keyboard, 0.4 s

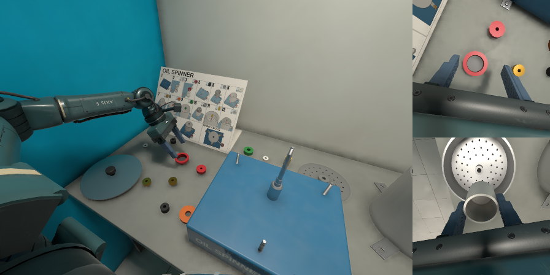R 486 329 -42, 1 100 -1, 30 1 95, 52. L -104 407 464, 47 88 -11, -23 0 -97, 74. Base. Head 27 38. Camera 486, 0 61 79, 100 0 0

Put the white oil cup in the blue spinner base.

R> a77 r2 w57 x5 L> d3 f19 w6 e3 l1
